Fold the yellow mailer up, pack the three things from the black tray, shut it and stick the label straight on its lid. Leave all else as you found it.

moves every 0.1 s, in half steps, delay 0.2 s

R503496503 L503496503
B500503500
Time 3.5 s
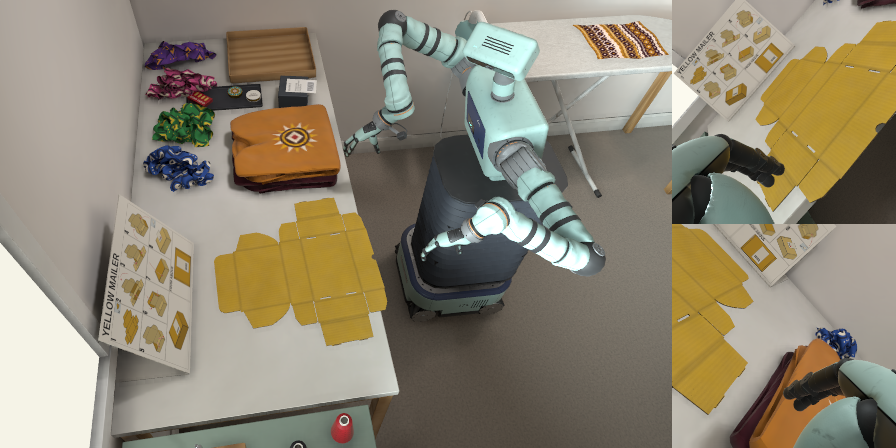C554 R530799532500600500401500487080t513490603i518589604m503590605e551735608 L581796437500600500599500513081t513510603i518411604m503411605e671780426

B501510501
R501498498 L501498498 B503520501
B504530501
B505540502
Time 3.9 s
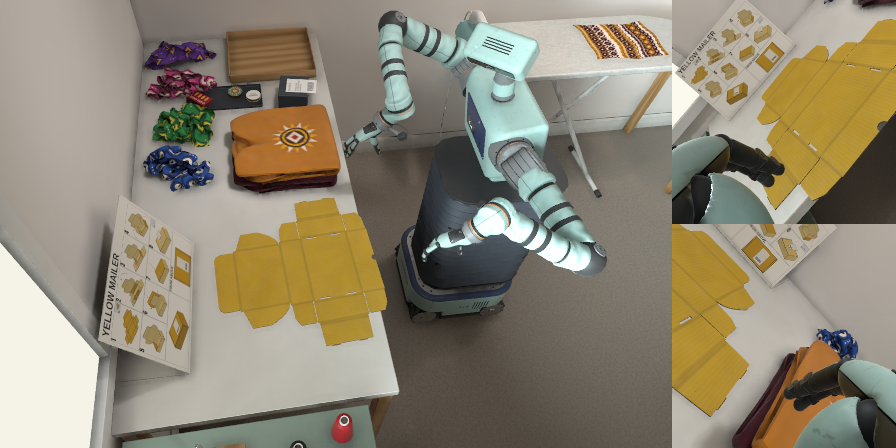C554 R530798530500600500401500487080t513490603i518589604m503590605e551735606 L581795435500600500599500513081t513510603i518411604m503411605e671780425

B506548503
B507554503
B508560503
B508564504
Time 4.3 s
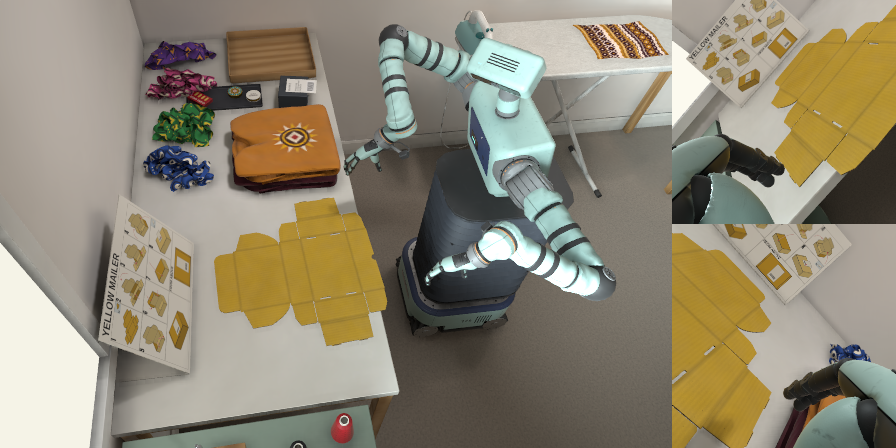C554 R530799510500600500401500486080t513490603i518589604m503590605e551735589 L582796415500600500599500514081t513510603i518411604m503411605e672780408

B509566504
B509566504
B508566503
B508563503
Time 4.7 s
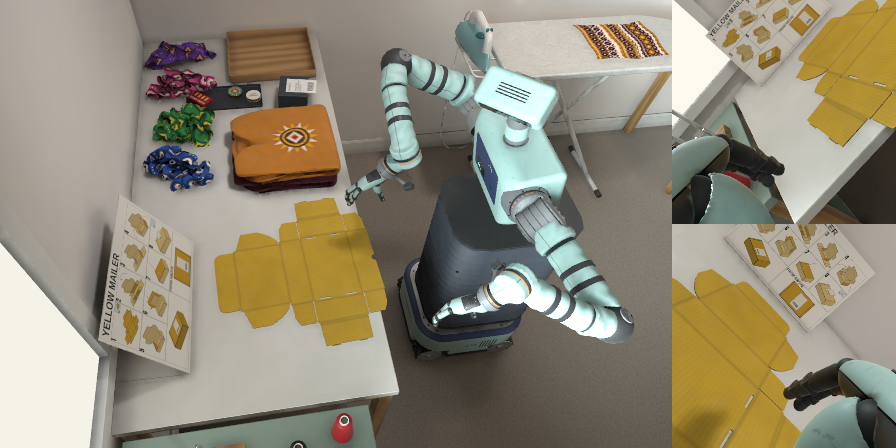C554 R531799480500600500401500485080t513490603i518589604m503590605e551735560 L584796386500600500599500515081t513510603i518411604m503411605e674780381

B508559503
B507553503
B506546503
B505538502
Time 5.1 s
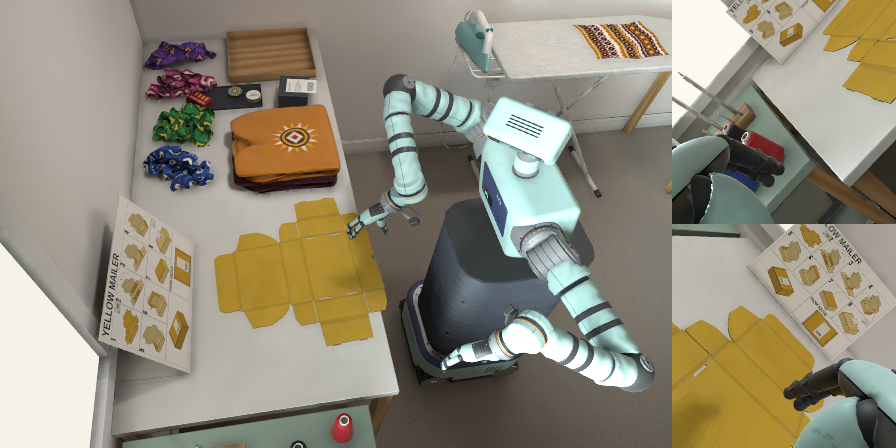C554 R532799448500600500401500484080t513490603i518589604m503590605e551735526 L586796355500600500599500516081t513510603i518411604m503411605e676780347

B503528501
B502518501
B501509501
hold
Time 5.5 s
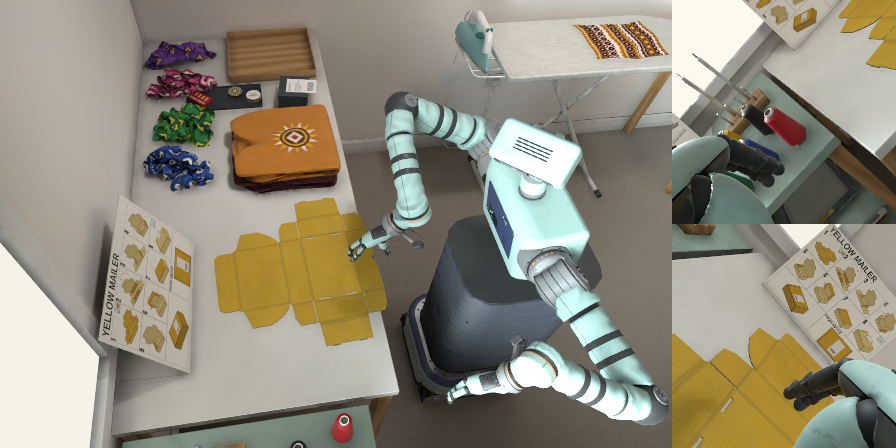C554 R533799435500600501401500484080t513490603i518589604m503590605e551735514 L587796342500600500599500517081t513510603i518411604m503411605e677780336

hold
hold
hold
hold
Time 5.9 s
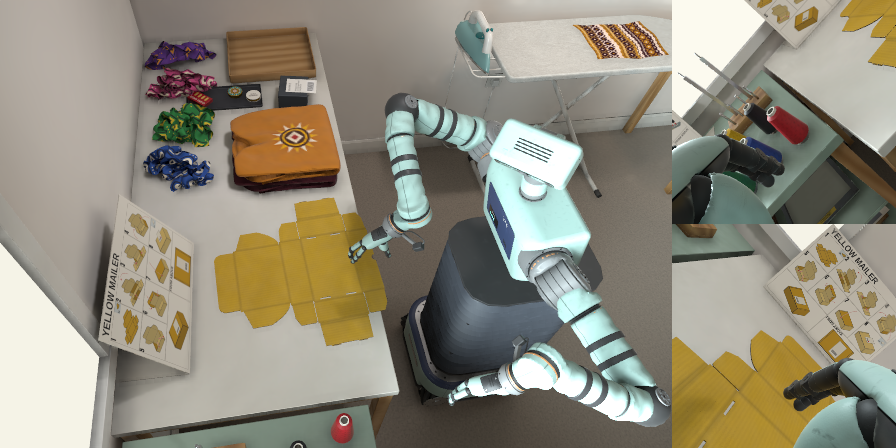C554 R533799435500600500401500483080t513490603i518589604m503590605e551735512 L587796342500600500599500517081t513510603i518411604m503411605e677780333

R503498500498500499500
R508502499495502493500
R518506494489504485500e495510506
R529510488483504477500e495512503
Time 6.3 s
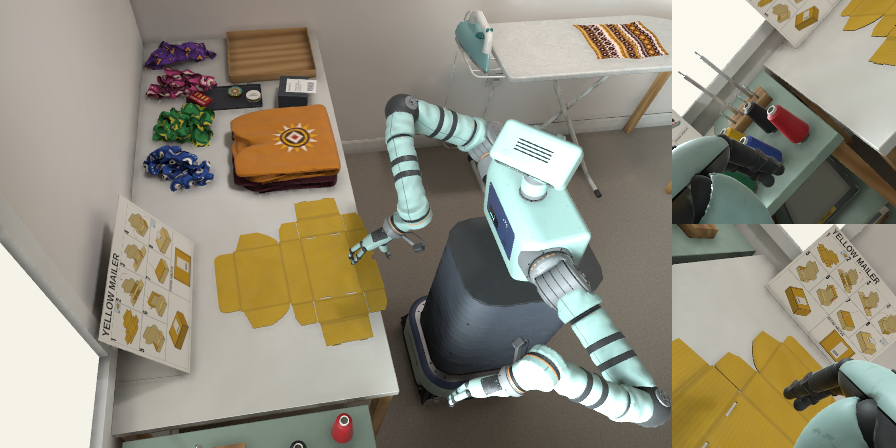C554 R533799434501600500401501484080t513490603i518589604m503590605e551736511 L587796341500600500599500517081t513510603i518411604m503411605e677780334

R539512479476506466500e492518506
R549510471470510458500e488526514
R558506466463516448500e486532517
R564494460458522438500e486536520
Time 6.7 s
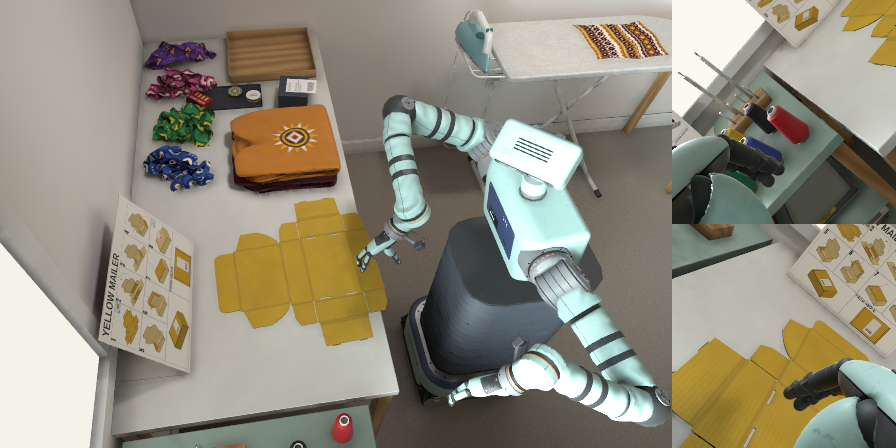C554 R541802429522596485403520487080t513490603i518589604m503590605e550738513 L587796341500600500599500517081t513510603i518411604m503411605e677780334

R565478455453528428500e486540520
R563458451448534419500e485546530
R553436451445540408500e485554530
R532412454444546399500e488554532
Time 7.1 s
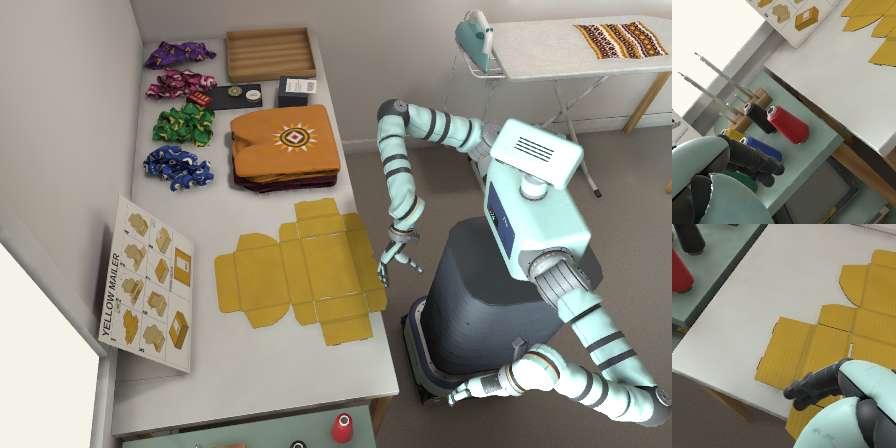C554 R556799419556567451421560491080t513490603i518589604m503590605e547745516 L587796341500600500599500517081t513510603i518411604m503411605e677780334

R504394461445554389500e490558536
R472384474445558379500e492562538
R433382492446562372500e495566540
R392392515447566365500e499568541
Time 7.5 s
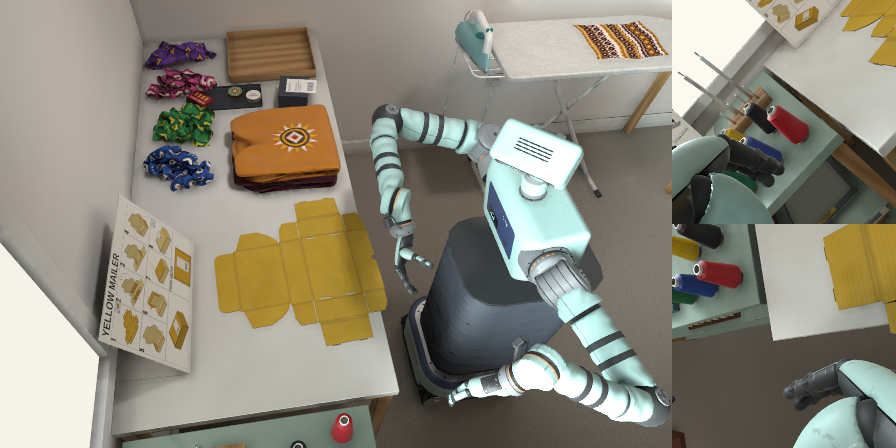C554 R559773407547482414490596474080t513490603i518589604m503590605e544758525 L587796341500600500599500517081t513510603i518411604m503411605e677780334

R360418541451566361500e503568542
R339454565452566356500
R331494587452566356500e510568540
R331532608452566356500e513568540
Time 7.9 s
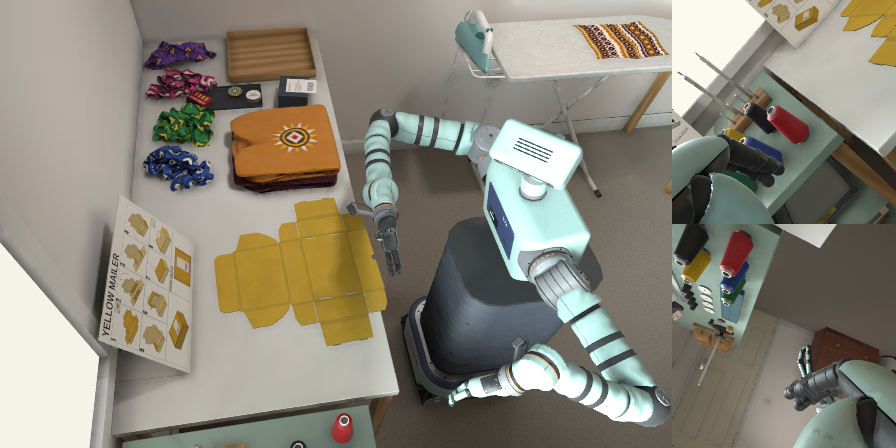C554 R532755412471446421548563439080t513490603i518589604m503590605e544767532 L587796341500600500599500517081t513510603i518411604m503411605e677780334

R337556629449572359500
R354562646446578369500
R383568652448578382500
R417580653451576392500e516538521
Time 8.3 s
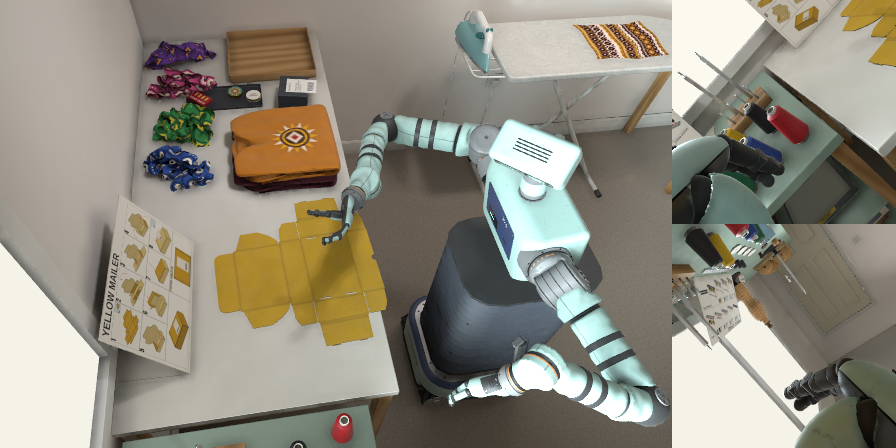C554 R493764437405499469531483406080t513490603i518589604m503590605e547779541 L587796341500600500599500517081t513510603i518411604m503411605e677780334

R449588646454572400500e516538519
R479588635459568407500e516532519
R504582622467562416500e515528516
R520572606473554424500e514524515
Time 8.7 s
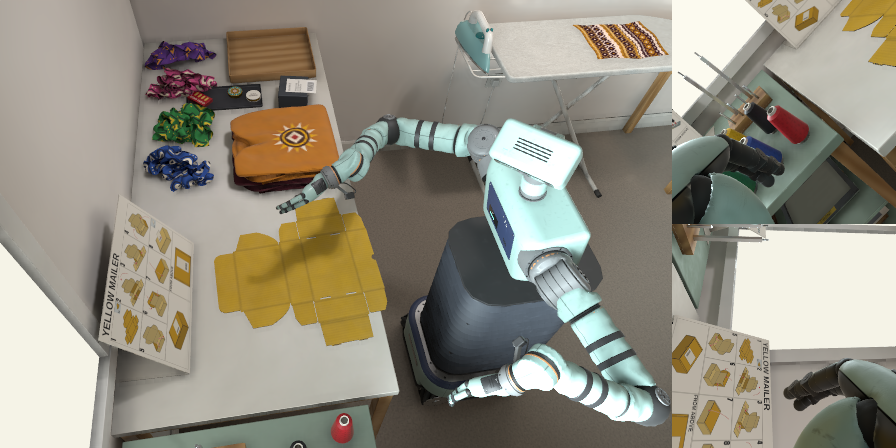C554 R477788473433574507446458427080t513490603i518589604m503590605e552789548 L587796341500600500599500517081t513510603i518411604m503411605e677780334

R531560593478548434500e512520513
R535550580483542443500e511518512
R535538567488534453500e511514509
R534528556491528461500e509512508
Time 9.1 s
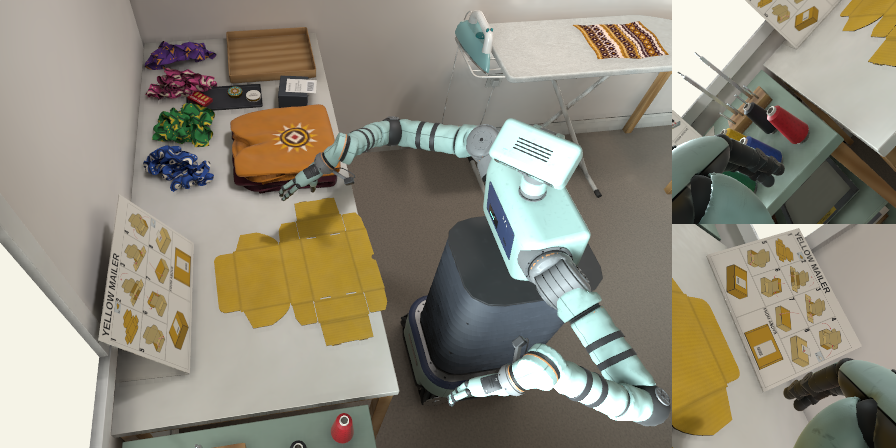C554 R482801492476597508412482456080t513490603i518589604m503590605e554793551 L587796341500600500599500517081t513510603i518411604m503411605e677780334

R529520546493522468500e508508507
R524514536495516475500e505506504
R518506526499512483500e502504501
R510504513499506492500
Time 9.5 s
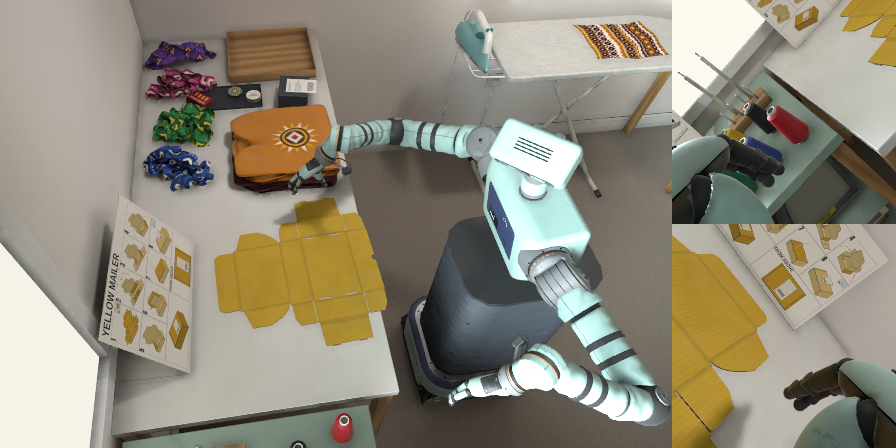C554 R490808503504600503404505474080t513490603i518589604m503590605e557796554 L587796341500600500599500517081t513510603i518411604m503411605e677780334

R505500507500502497500
hold
hold
hold
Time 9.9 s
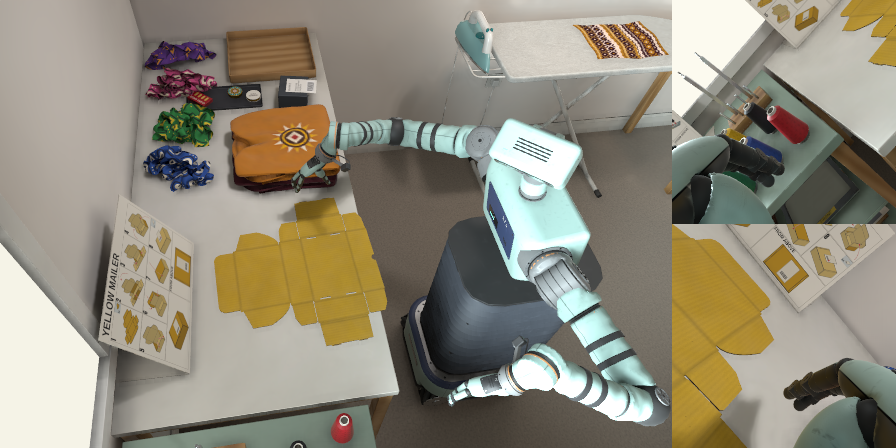C554 R492809505510599502403510477080t513490603i518589604m503590605e558796555 L587796341500600500599500517081t513510603i518411604m503411605e677780334

hold
hold
R502494501
hold
R504496501
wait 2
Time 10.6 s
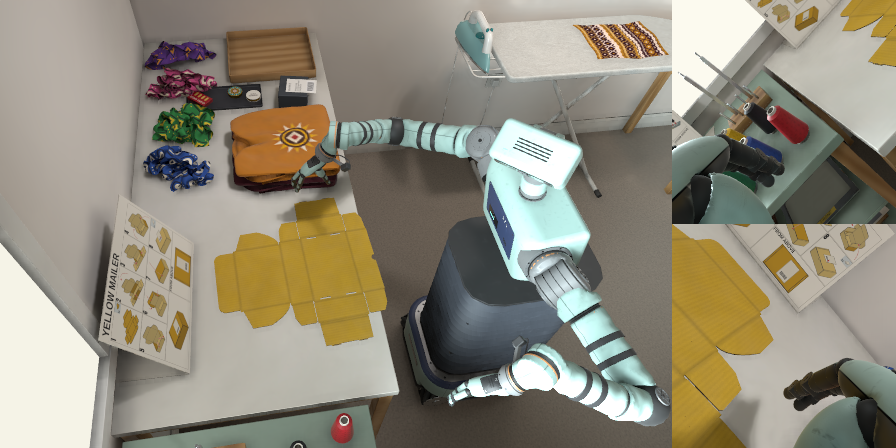C554 R491808505510599502403510477080t513490603i518589604m503590605e557796555 L587796341500600500599500517081t513510603i518411604m503411605e677780334

R502496501 L503494503
R502482501e502466510 L503484503e506472500
R504462501e509426521 L504466501499500502500e513444500
R505448504e513408519 L506452502e511428499
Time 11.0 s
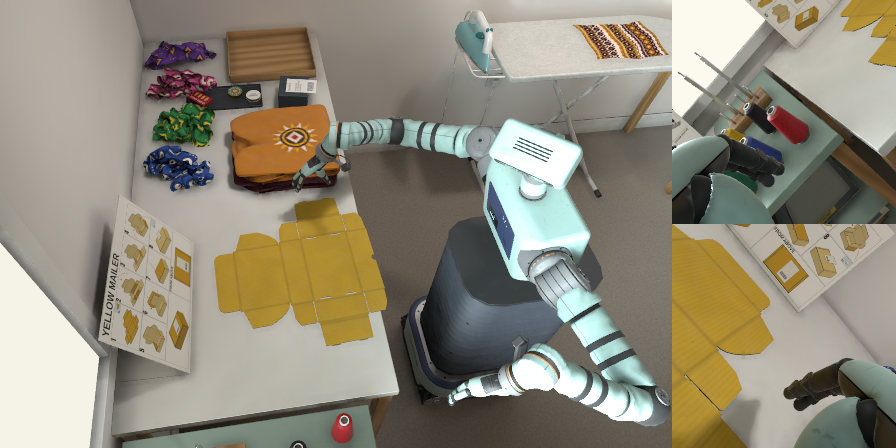C554 R492808505510599502403511477080t513490603i518589604m503590605e558793556 L587795341500600500599500517081t513510603i518411604m503411605e678778334

R505448504499500502500e514414512 L506448502e507428498
R503454503e512424505 L503454503e503434497
R499466502500500500500e511436499 L499464502e501442496
Re507454498 L497482500501500498500e500458497
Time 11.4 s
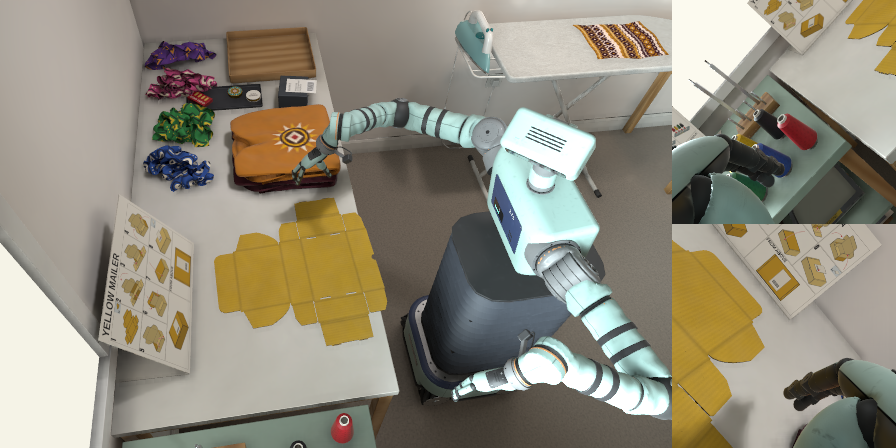C554 R492799505510600502403510477080t513490603i518589604m503590605e560778559 L588787341499600499599501517081t513510603i518411604m503411605e680767334

R500500500
L499498502
R500496503500500500500
L502494501
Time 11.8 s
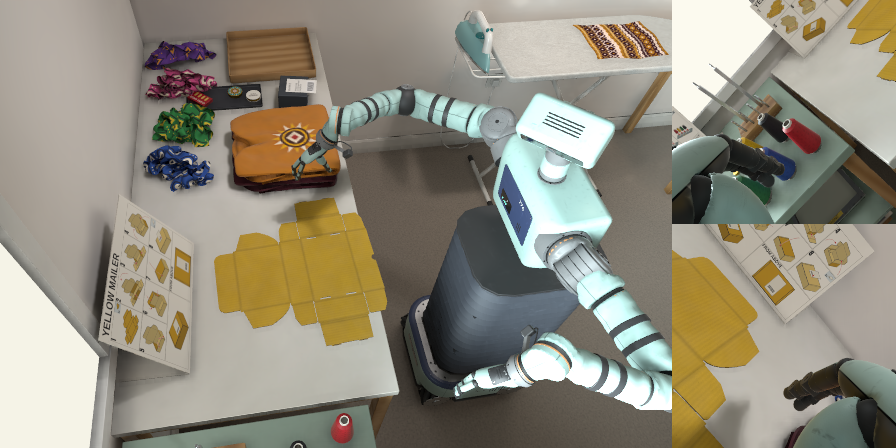C554 R492795505510599503403510478080t513490603i518589604m503590605e562768560 L587782341500600500599500517081t513510603i518411604m503411605e680758333

hold
Le494512498
R503496500 Le484536494
Le478554495
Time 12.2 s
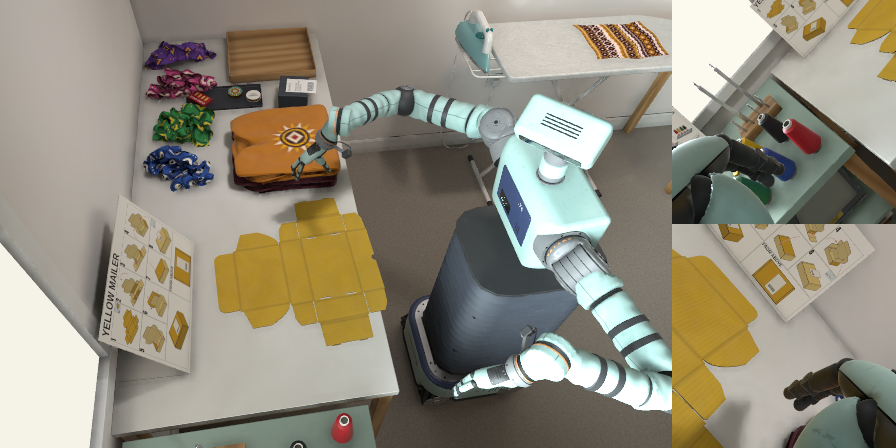C554 R492795505510599503403510478080t513490603i518589604m503590605e562768560 L587782341500600500599500517081t513510603i518411604m503411605e680759333

Le473558495
Le469560497
Le466556500
R503498503 L494500510e462544499
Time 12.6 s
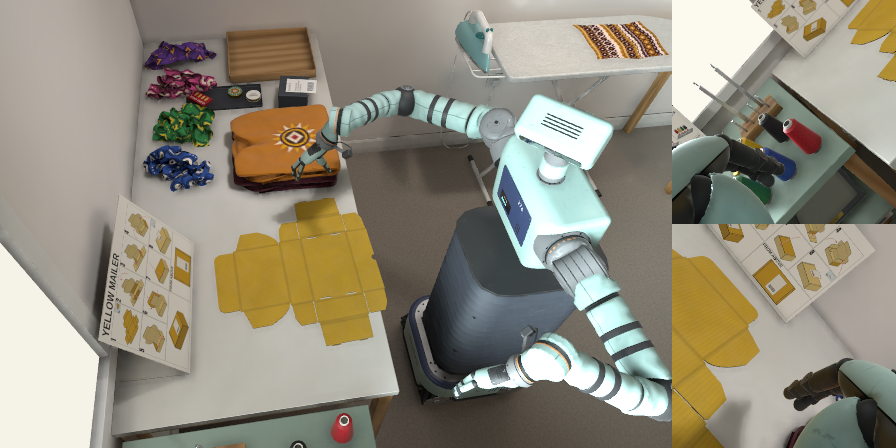C554 R492795505510599503403510478080t513490603i518589604m503590605e561769560 L587782341500600500599500517081t513510603i518411604m503411605e675772332

R503506503 L465514538498500499500e449506488
R502514501 L431526565500498497500e432466478
R500518503 L414530579501498496500e416438475
R500520503 L414532582e408434482
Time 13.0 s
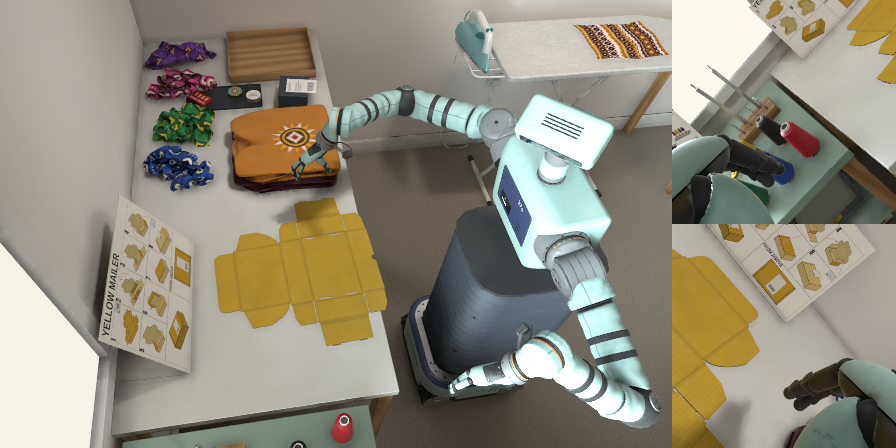C554 R492796505510599503403510478080t513490603i518589604m503590605e562769560 L581785347501600500599499517081t513510603i518411604m503410605e664774330

R503518503 L418532580501498498500e394452491
R503514503 L421530577503496500500e381494504
R504516501 L418530577e371540518
R503516500498500499500 L415532580503500500500e365562535
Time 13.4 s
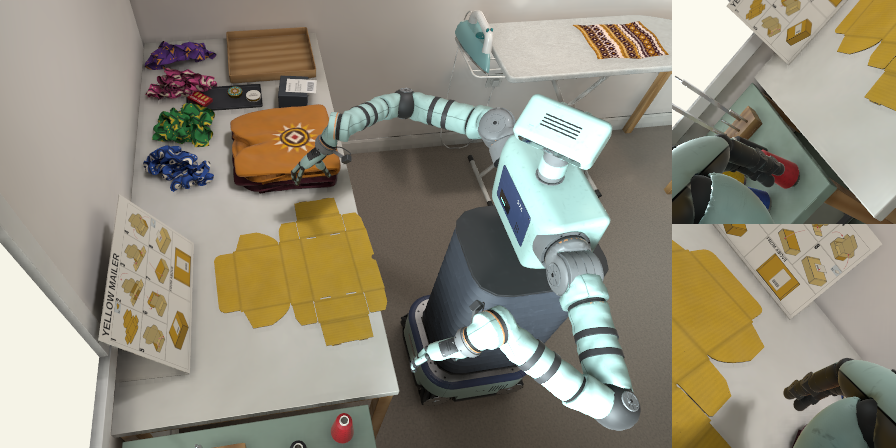C554 R492801505510599503403510478080t513490603i518589604m503590605e562771560 L564792361505600500598495518081t513510603i518411604m503410605e647763327

R502516501 L414532582501498498500e370562547
R502518501 L414532582501498498500e381554559
R504518501 L417532582e395546568
R504516501 L418532580500498500500e405542574
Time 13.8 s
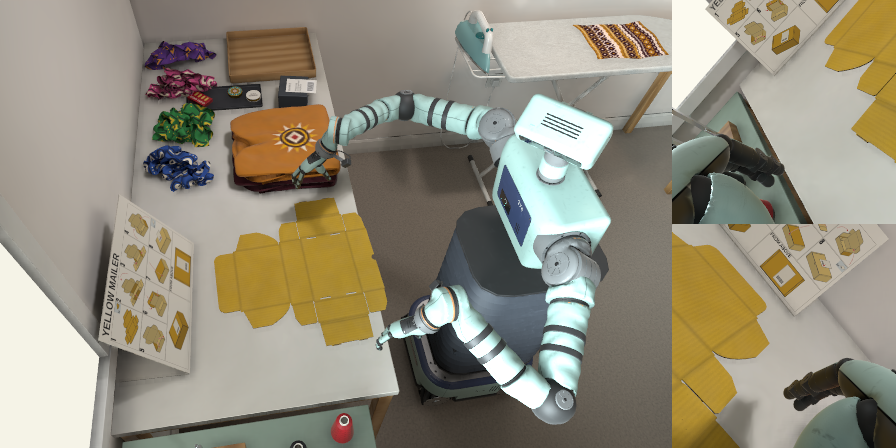C554 R492805505510599502403511478080t513490603i518589604m503590605e563773560 L546800378507600501598493521081t513510603i518411604m503410605e619773333

R503518500 L418536577501498498500
R498526499 L419544573501498498500
R489546498 L422560560
R480566496 L430578542502498501500
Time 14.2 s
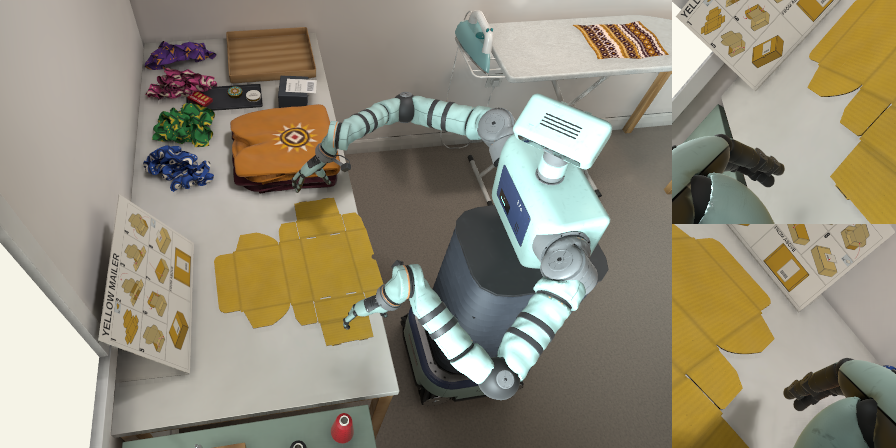C554 R492810505511599502403511478080t513490603i518589604m503590605e564777560 L524809397510599501597490522081t513510603i518411604m503410605e593783353

R472588492 L443596517
R471592491 L460596500
R482556493 L481560494
hold
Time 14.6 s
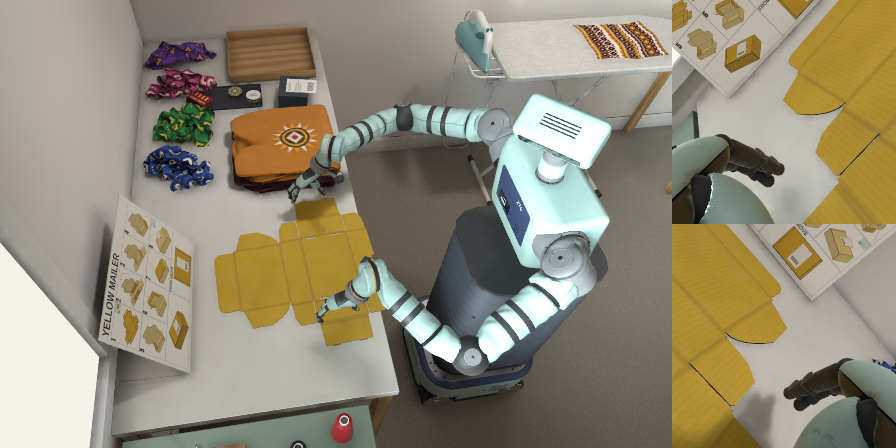C554 R487824504511599502403511477080t513490603i518589604m503590605e563783555 L511824404511599502597489523081t513510603i518411604m503410605e588789363

hold
hold
hold
hold
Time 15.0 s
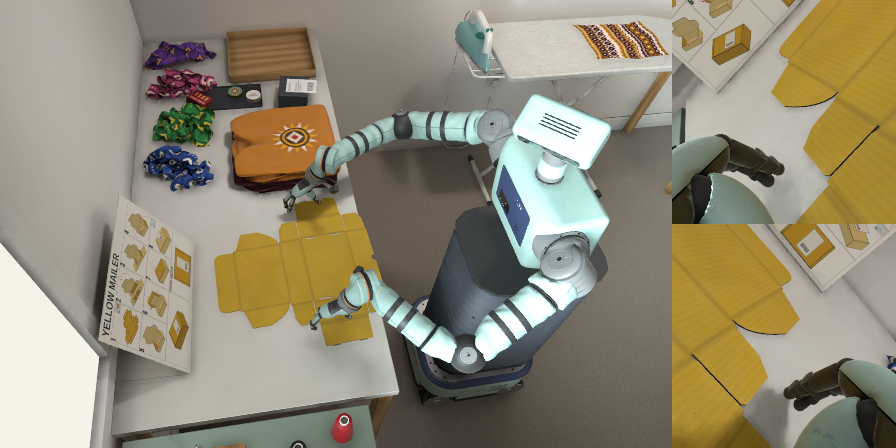C554 R485832504511599502403511477080t513490603i518589604m503590605e563786552 L508832403510599502597490523081t513510603i518411604m503410605e588792365

R500496497
L503496497
hold
R503496500
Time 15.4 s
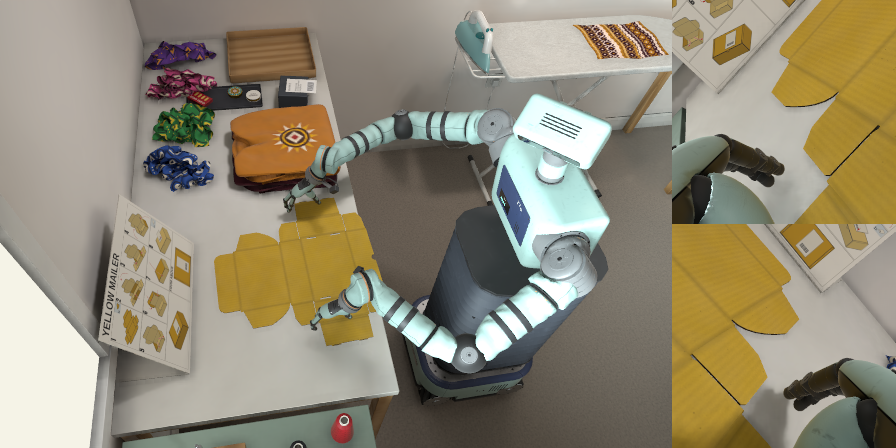C554 R484832503511599502403511478080t513490603i518589604m503590605e563786552 L508832403510599502597490523081t513510603i518411604m503410605e588792365

hold
L503498500
R503514497 L503516503
R504542495 L500542506
R504546495 L499544507
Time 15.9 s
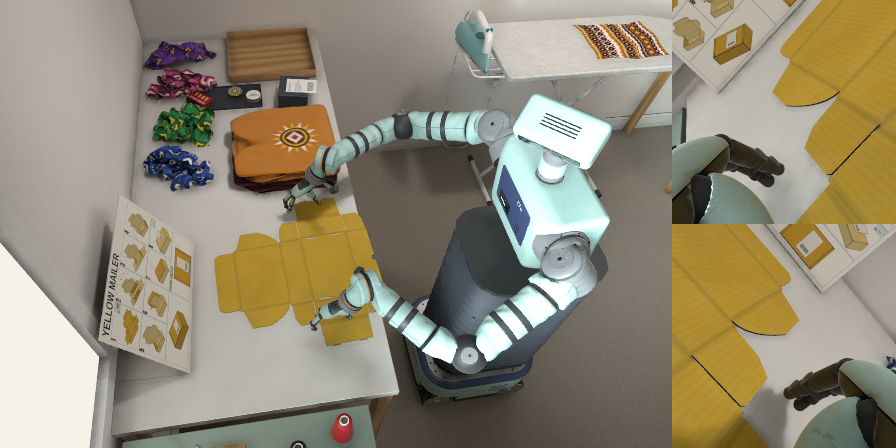C554 R484832503511599502403511478080t513490603i518589604m503590605e563786552 L508832403510599502597490523081t513510603i518411604m503410605e588792365

R504528495 L500528503
R503514500 L503514500
R503510500 L503510500
R504506498 L503508500
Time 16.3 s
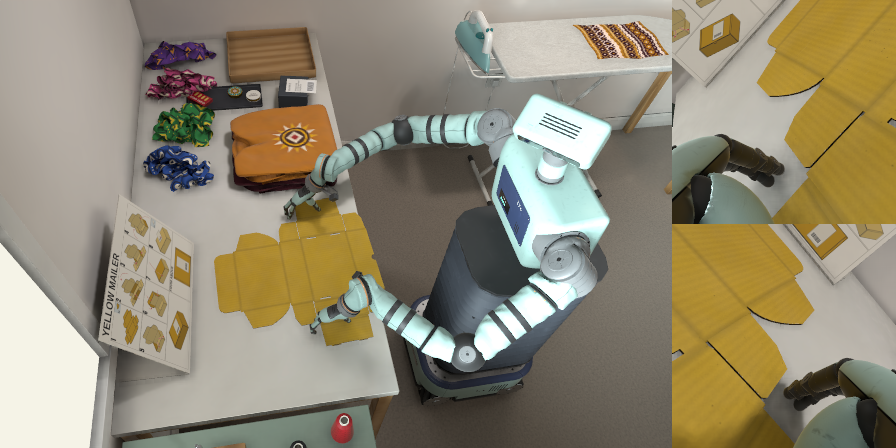C554 R484841502511599502403511478080t513490603i518589604m503590605e564790550 L508841404510599502597490523081t513510603i518411604m503410605e589796368

R503506500
hold
hold
R501504498
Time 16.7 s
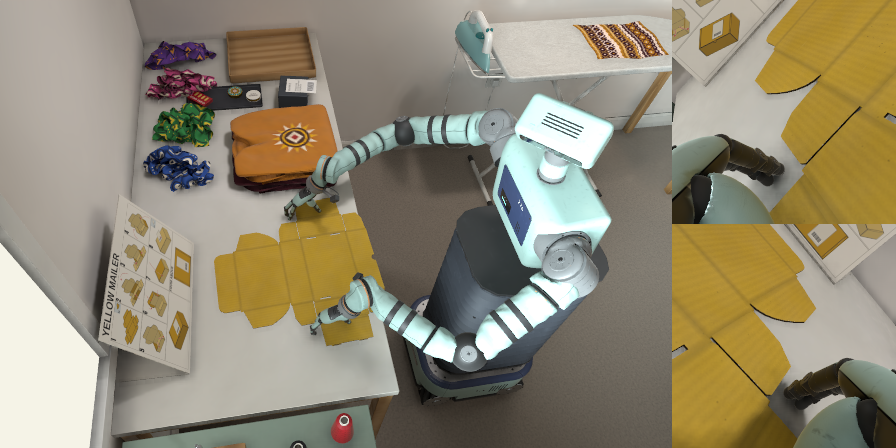C554 R485841503509600502403509478080t513490603i518589604m503591605e564791550 L508842404509600502597491523081t513510603i518411604m504410605e589796368

R507498498m500499501 L505498504
R514494496 L512494508
R522494493m501497501 L518492513m500501501
R529494493m501497501 L522494514m500502501
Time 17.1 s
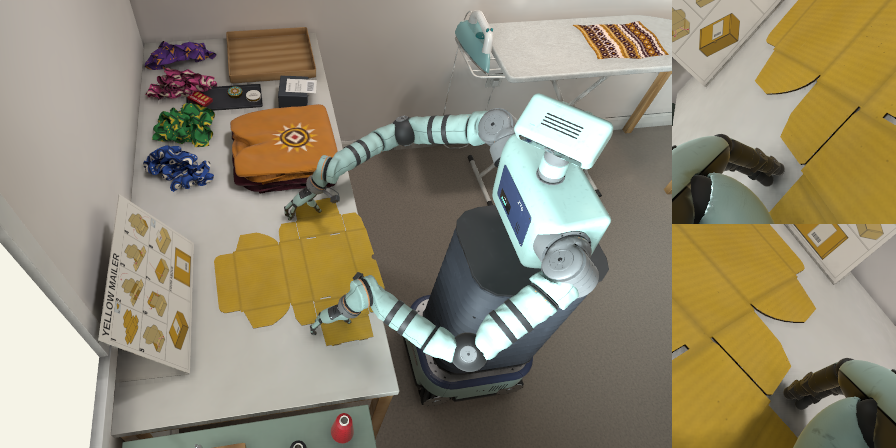C554 R485841502509600502403510478080t513490603i518589604m503592605e564791550 L508841404509600502597491523081t513510603i518411604m503409605e589796368

R533494492m501497501 L527494505500502500500
R537496487500502500500 L532496493
R548498481500504500500m500501500e510502513 L538498483501504498500
R556498477 L544498477
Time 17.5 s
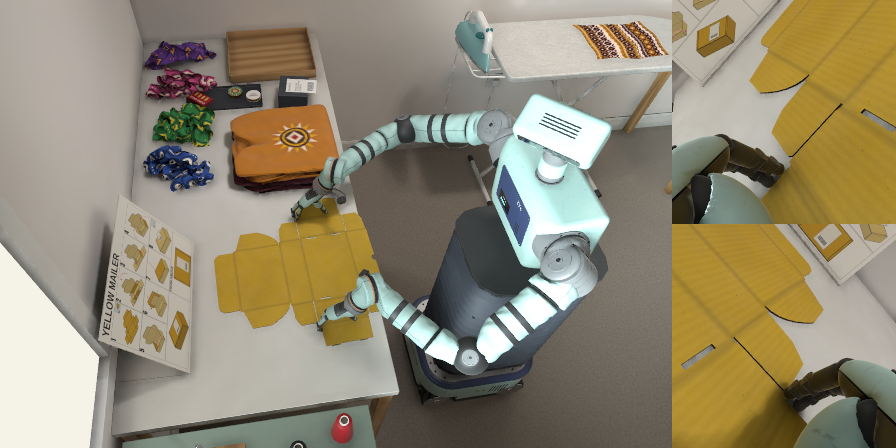C554 R492841500510600502403510478080t513490603i518589604m504589606e567792554 L514841406509600502597491522081t513510603i518411604m503410606e593798365

R561498475500504497500 L547500472501504498500
R563498475500504497500m500499500 L549500471501504498500
R563500475500504497500m500498500 L549500471500504497500m500501500
R561500475500504497500m500498500 L547500472498504499500
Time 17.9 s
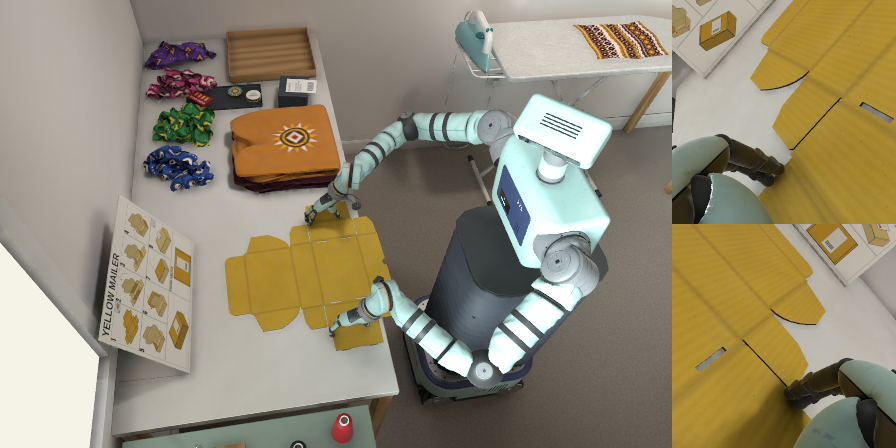C554 R505841495510600502402510481080t513490603i518589604m504591605e570793558 L524841400509600502598491519081t513510603i518411604m504410605e601799357

R551498478m500497500 L541500477
R538500483501502498500 L530498484501502498500m500501500
R521500491m500498501 L516498490
R507498498m500498501
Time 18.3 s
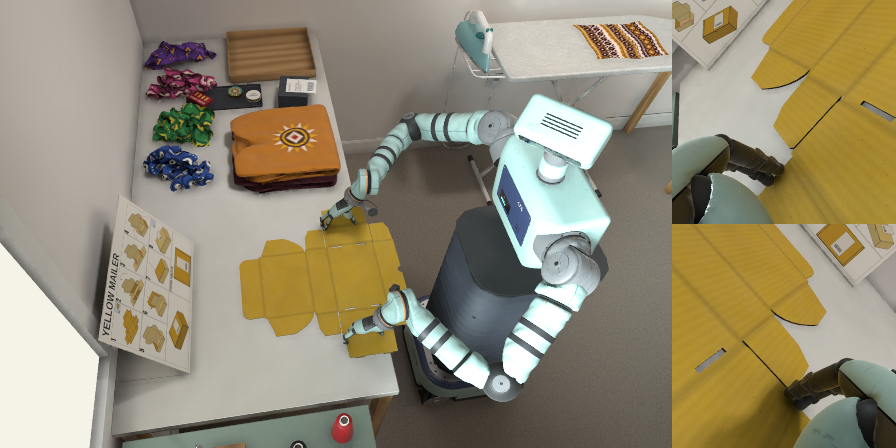C554 R516841491510600502402510484080t513490603i518589604m503590605e572795559 L532841396509600501598491516081t513510603i518411604m504410605e608798350

R503498500498500499500
Lm499502500
R504500501 L504498501
R511500502 L510498501
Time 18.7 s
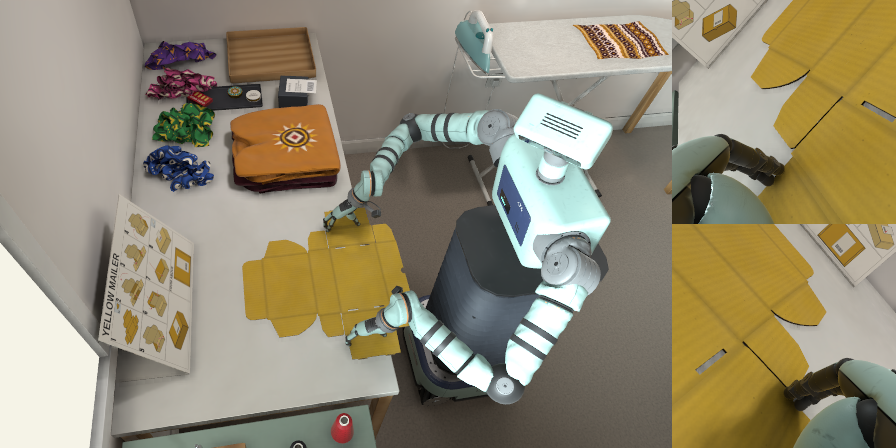C554 R516841490510600501402510484080t513490603i518589604m503590605e572796559 L533841395510600501598490516081t513510603i518411604m504410605e608798350

R516496503m501497501 L513496500
R506486502 L504486501m500501501
R494470498 L493470499
R497450485m500501500 L484448494507502498500m500499500
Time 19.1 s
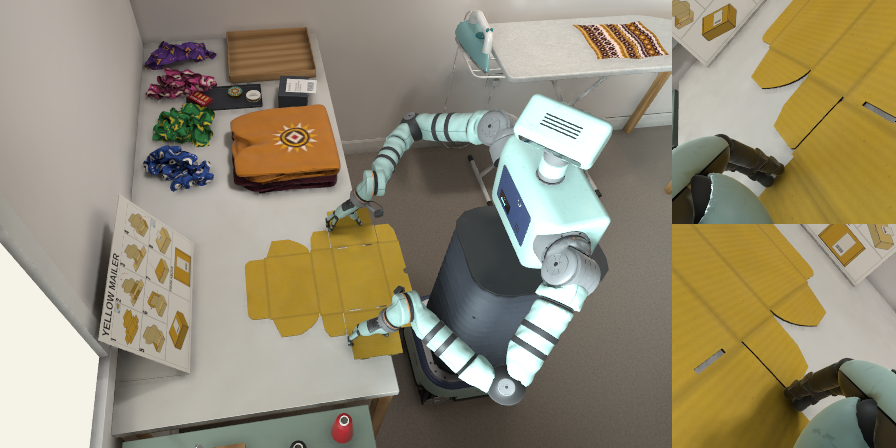C554 R518840491510599501402510484080t513490603i518589604m504589606e573796560 L534840395510600501598490516081t513510603i518411604m503411605e609798349

R513442466500500503500 L479436490515502497500
R529464438500500506500 L474454488525500498500
R539492415500500506500 L466482487533500499500
R542504405498500506500 L464496487535500499500
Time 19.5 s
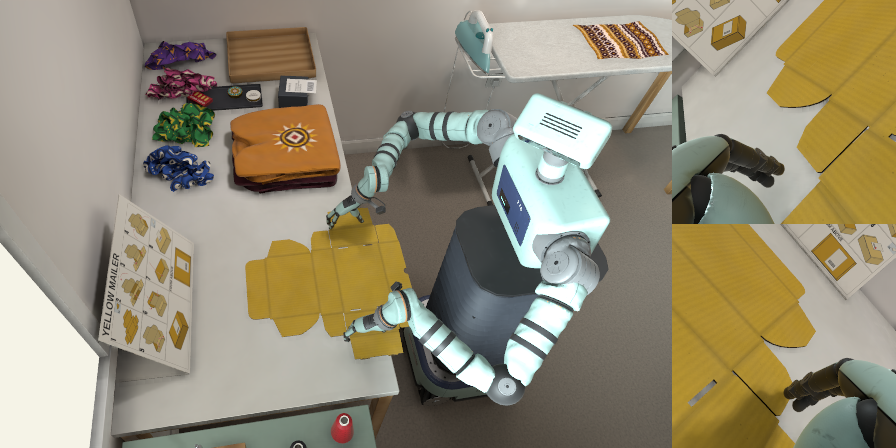C554 R519831485509600501402509484080t513490603i518589604m504589606e570793558 L530830394511599509598488515081t513510603i518411604m503410605e607793348

R542508405498500506500 L464496487537500497500
R542508405499500507500 L462496489534500497500
R545508404499500507500 L464496490534500497500
R545506404499500507500 L464498490535500499500
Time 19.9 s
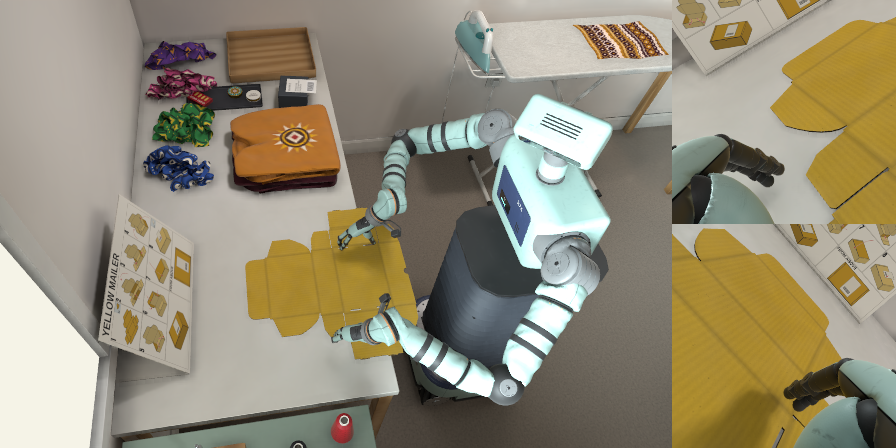C554 R529833462503600500401503484080t513490603i518589604m504589606e565800539 L520829392514592538598481510081t513510603i518411604m503410605e606794349

R543510410498500506500 L464498490535500499500
R535530425498498506500e506514434 L464498490535500499500
R527548447499498507500e509512455 L464496490535498499500
R518538473497500516500 L464498493534498497500
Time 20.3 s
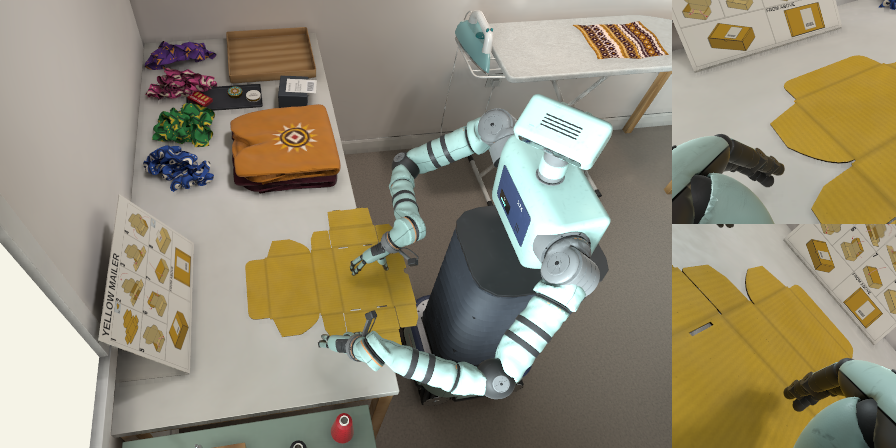C554 R537836444499600500401499484080t513490603i518589604m504589606e565804524 L513829390516580559597478504081t513510603i518411604m503410605e603795352

R510520495495500525500 L466498494531500498500
R507506504494500529500 L481498497518500500500
R506506505495500530500 L496498502
R507506504495500530500m500501499
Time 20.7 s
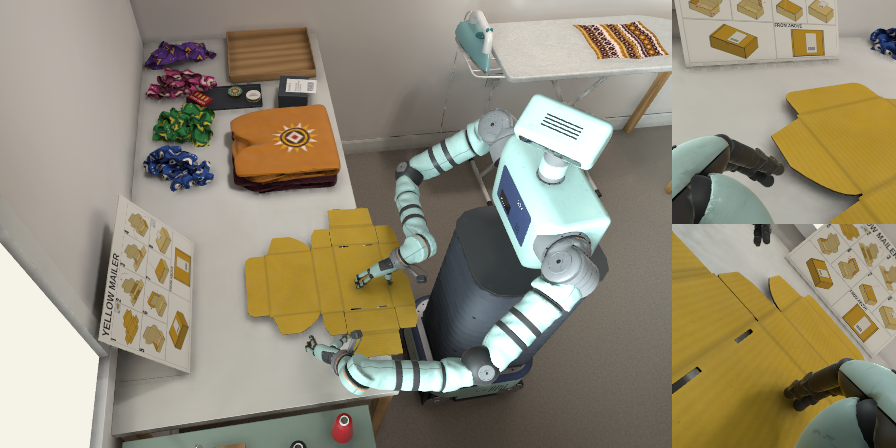C554 R540842439485599498402485484080t512489603i518589604m504589606e568807518 L505828388517562576597476498081t513510603i518411604m503410605e595795360

R505508504495500527500 L500498506500498500500
R502506504496500517500t502501500 L495504533511496499500
Rm500500501 L492512562524494500500
Rm500499501 L490514576527494499500
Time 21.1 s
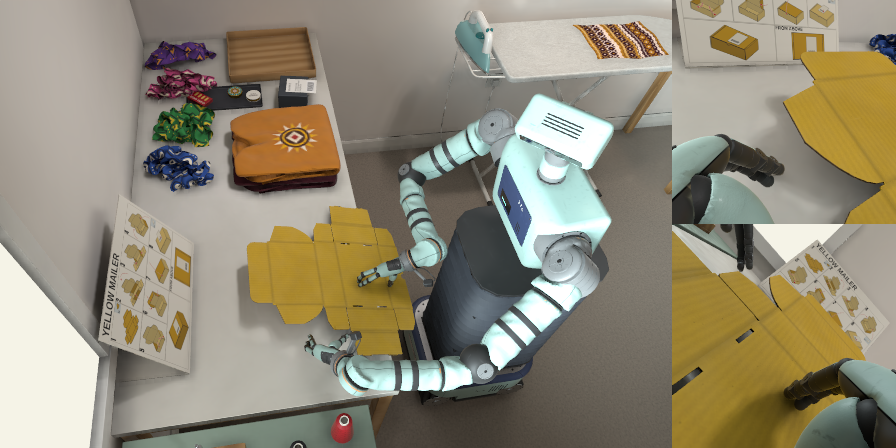C554 R541842439465594494408465485080t511489603i518589604m503590604e570810520 L505829390516561578597476499081t513510603i518411604m503410605e594795361

Rt503501501 L490512579521494500500
L490508579516496500500
R497506503501500498500t503502501 L490504573513498500500
R497506503502500489500t503502501e490490499 L494500547
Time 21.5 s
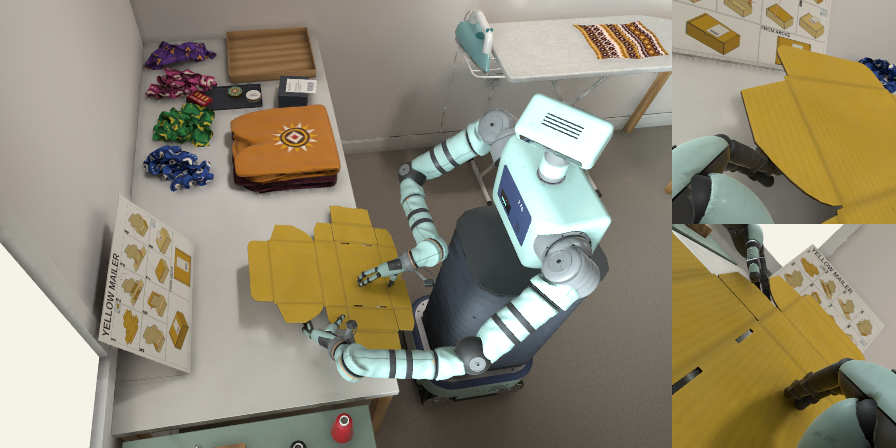C554 R541842439464593493408464485080t512489603i518589604m503590605e571810520 L503832406513546588597476499081t513510603i518411604m503410605e593801368

R495504503504500477500t504502501m500499501
R492504503505500470500
R493504502505500470500
R493506502503500469500m500498501
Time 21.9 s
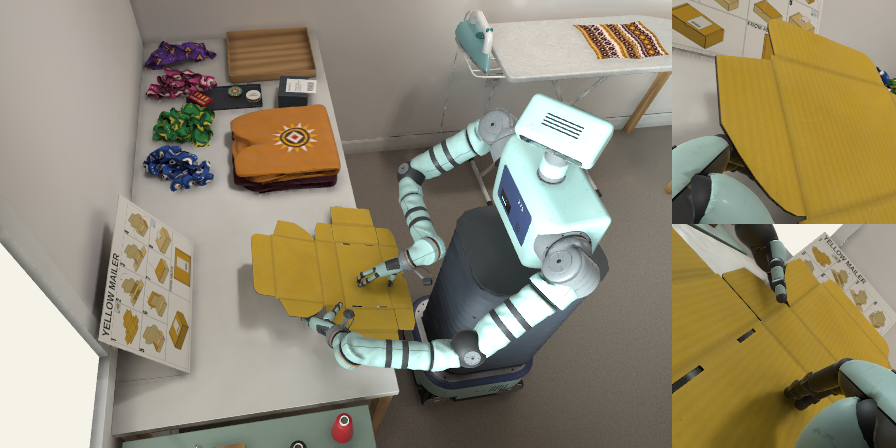C554 R541842439474596495405474484080t513490603i518589604m503591605e569809519 L501832414512542590597476498081t513510603i518411604m503410605e592803373

R494506500505500467500
R496506499505500467500t501501500m501497502e488484490
R497508500505500470500 L502496501
R500506500503500479500 Li501500500
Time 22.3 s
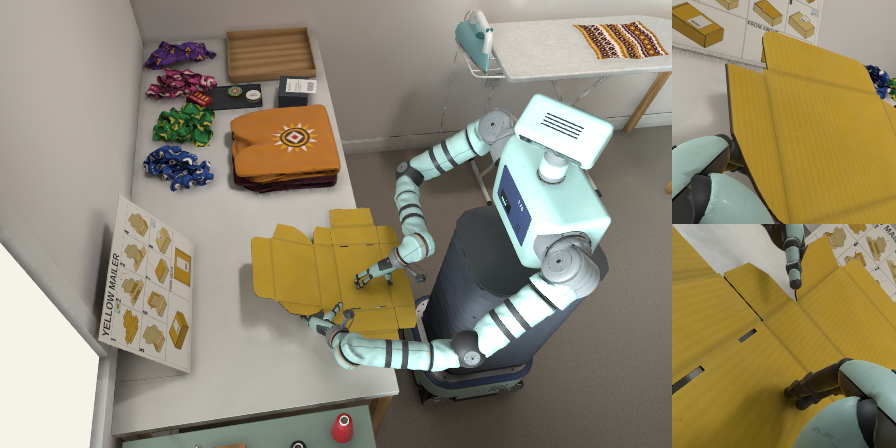C554 R540842438495600499401495484080t515490604i518589604m502591604e568808518 L501832414512542590597476498081t513510603i517411604m503410605e592803373

Rt499499500m502496502
Rt498498500m503495502
Li501500500
R503512503m504494503 L502490501500502500500
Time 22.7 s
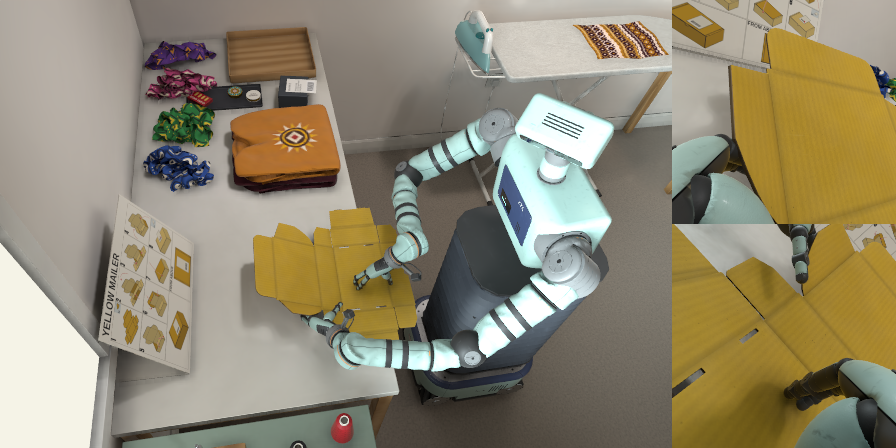C554 R540842438504600500401504485080t514490603i518589604m501592604e567805516 L501832414512542590597476498081t513510603i517411604m503410605e592803373

L510464503499514502500
L522438505497528503500
Rm504494502 L542434507499528502500i502500500
Rm505493502 L560440507502522501500
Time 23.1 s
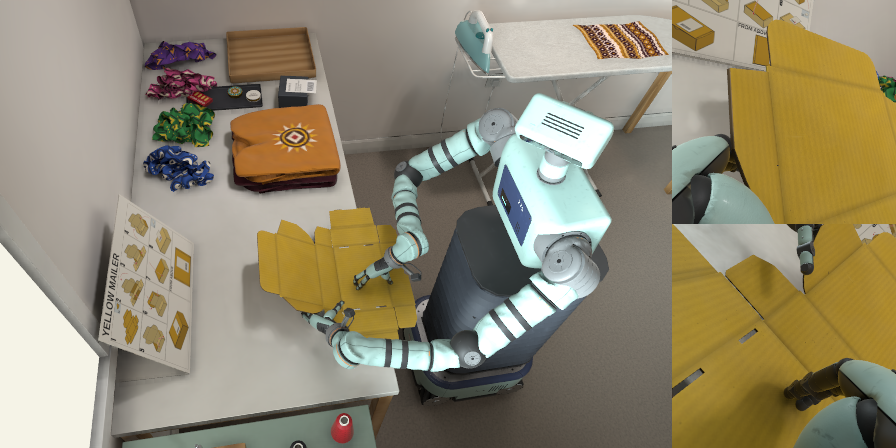C554 R540841438503600500401503485080t513489603i518589604m502592605e567806516 L504826414521543588597477489081t513510603i517410604m503410605e591800371

Rm505492502 L574454506502518501500i502501501
L581468506500518503500i502502501
L586482510497518503500
Rm505491502 L586496510496514502500i501504501
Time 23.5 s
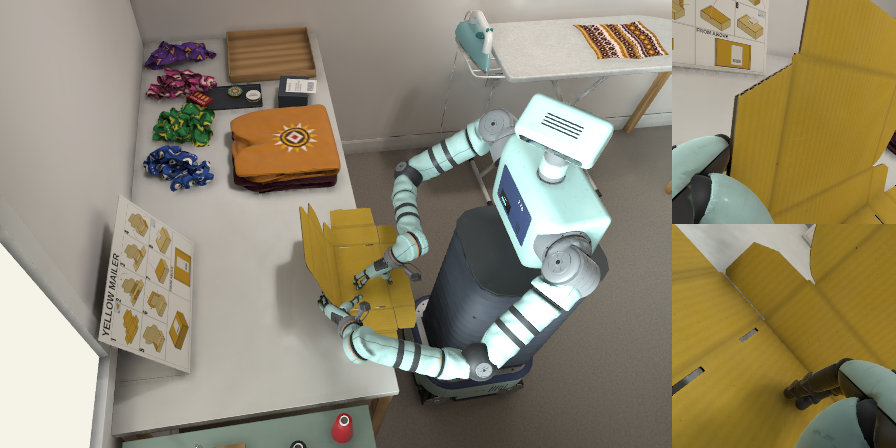C554 R540842438503600501401503485080t513489603i518589604m502592605e567806516 L516817415530543585595478478081t513510603i518408603m503410605e597802364

Rm505491503 L583514511497508500500
Rm505490503 L575526511497506500500m500502501
L546520508498504499500i499499500
L510506503m499504501
